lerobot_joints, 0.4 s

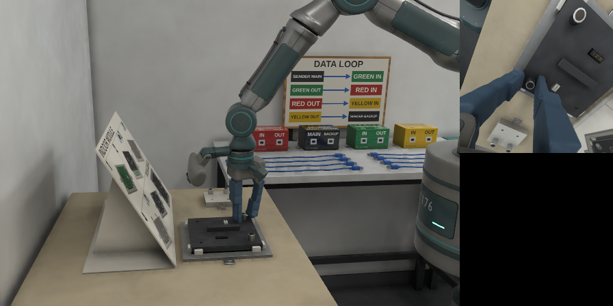R joints 12 56 91 0 33 63, 615 -125 37, 0 0 -100, 96 26 0, 24. Torso joints 258. Base. Camera 822 932 498, -16 -95 -27, -99 16 2
{"j1.pos": 12.0, "j2.pos": 55.7, "j3.pos": 91.2, "j4.pos": -0.2, "j5.pos": 32.9, "j6.pos": 62.9, "grip.pos": 26, "t1.pos": 258.0, "forward.pos": 0.0, "left.pos": 0.0, "turn_left.pos": 0.0}

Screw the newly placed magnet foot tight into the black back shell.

{"j1.pos": 11.6, "j2.pos": 54.9, "j3.pos": 93.1, "j4.pos": 0.3, "j5.pos": 31.7, "j6.pos": 7.6, "grip.pos": 26, "t1.pos": 258.0, "forward.pos": 0.2, "left.pos": -0.2, "turn_left.pos": 0.0}
